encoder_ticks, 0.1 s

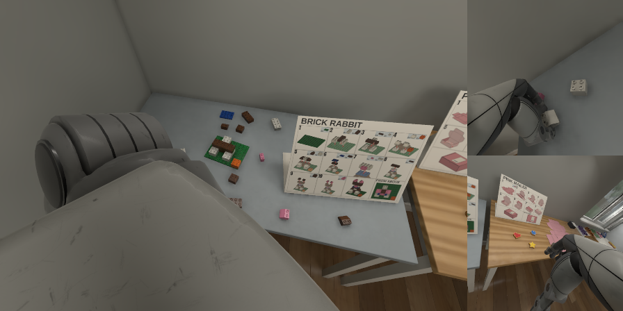R joints 23 46 -4 125 40 -100 34, 588 -382 355, 0 0 -100, 100 -2 0, 104, tips 9 -10 133, 25 112 135, 7 113 135, -11 113 131. L joints -35 12 26 110 -9 -97 109, 44 620 23, 0 0 -100, 76 -65 0, 21, tips 14 -25 134, 17 -77 136, 7 -47 80, -11 -43 72. Torso joints 829. Base. Head 55 55. Camera 94 59 767, 33 47 -82, 82 -57 0
2310,2576,2006,3472,2506,913,2432,104,9,-10,133,25,112,135,7,113,135,-11,113,131,1650,2183,2347,3299,1949,945,3286,21,14,-25,134,17,-77,136,7,-47,80,-11,-43,72,829,0,0,2048,2673,2674

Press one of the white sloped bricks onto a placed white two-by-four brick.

2311,2576,2006,3472,2506,913,2432,104,9,-10,133,25,112,135,7,113,135,-11,113,131,1651,2183,2346,3296,1949,948,3287,15,15,-29,134,17,-71,136,7,-47,81,-11,-44,71,829,0,0,2048,2673,2674
